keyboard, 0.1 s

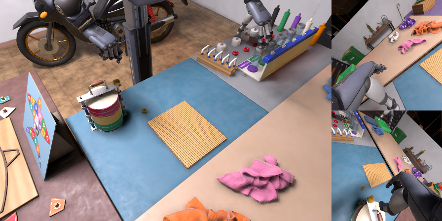R -207 476 664, 0 100 0, 96 0 -29, 26, tips 15 18 124, 15 75 125, 7 44 74, -10 40 66, -21 39 60. L 341 439 748, 0 100 0, -56 0 83, 96, tips 15 12 123, 21 -106 124, 4 -106 125, -13 -107 122, -28 -104 102. Base. Camera 818, 1 76 65, 100 -1 0

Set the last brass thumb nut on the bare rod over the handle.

R> f12 L> f13
